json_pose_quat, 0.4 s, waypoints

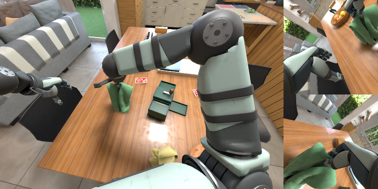R 527 6 913, 7 0 -100, 100 1 7, 2, tips 13 26 105, 18 40 105, 3 41 106, -10 38 102. L 468 231 966, -1 0 -100, -97 26 1, 66, tips 12 0 104, 17 -78 105, 3 -79 105, -11 -79 102. Base. Head -15 52. Camera 127 -18 1310, 59 -16 -79, -26 -97 0
{"right": {"position": [0.527, 0.006, 0.913], "rotation": [0.026, 0.702, 0.711, 0.022], "gripper": 0.002, "thumb": [0.013, 0.026, 0.105], "index": [0.018, 0.040, 0.105], "middle": [0.003, 0.041, 0.106], "ring": [-0.010, 0.038, 0.102]}, "left": {"position": [0.468, 0.231, 0.966], "rotation": [0.005, 0.609, -0.793, -0.005], "gripper": 0.066, "thumb": [0.012, 0.000, 0.104], "index": [0.017, -0.078, 0.105], "middle": [0.003, -0.079, 0.105], "ring": [-0.011, -0.079, 0.102]}, "base": [0.000, 0.000, 0.000], "head": [-0.261, 0.906]}

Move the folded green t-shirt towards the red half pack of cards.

{"right": {"position": [0.631, 0.008, 0.816], "rotation": [-0.035, 0.700, 0.712, -0.037], "gripper": 0.000, "thumb": [0.018, 0.065, 0.084], "index": [0.014, 0.018, 0.092], "middle": [0.005, 0.027, 0.098]}, "left": {"position": [0.467, 0.231, 0.966], "thumb": [0.012, 0.000, 0.105], "index": [0.017, -0.079, 0.105], "middle": [0.003, -0.080, 0.105], "ring": [-0.010, -0.079, 0.102]}, "head": [-0.259, 0.907]}
